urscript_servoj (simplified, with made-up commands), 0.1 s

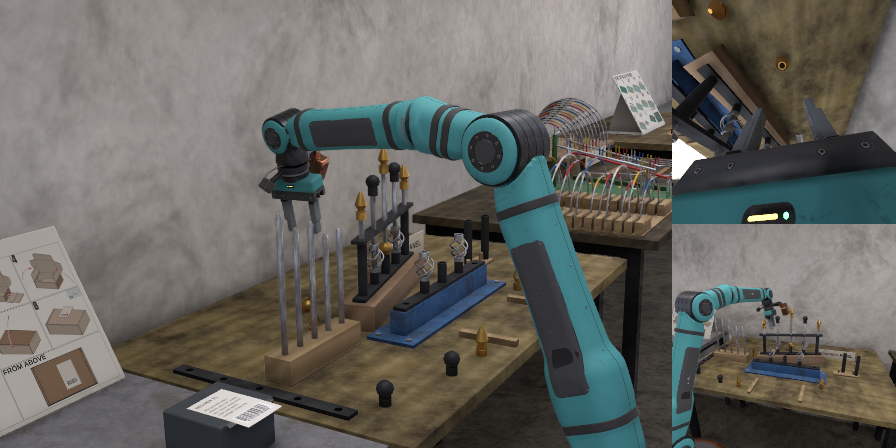R joints 2 17 78 -13 82 77, 844 -70 962, 4 -22 -98, 97 23 -1, 55. Base. Camera -493 1232 1410, 67 -70 -23, -73 -68 -3
servoj([0.0277, 0.3035, 1.3664, -0.2211, 1.4247, 1.3395])
rq_move(128)
set_base([0.000, 0.000, 0.0000])

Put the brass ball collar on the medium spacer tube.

servoj([0.0202, 0.3159, 1.4838, -0.2542, 1.3005, 1.4184])
set_base([0.000, 0.000, 0.0001])
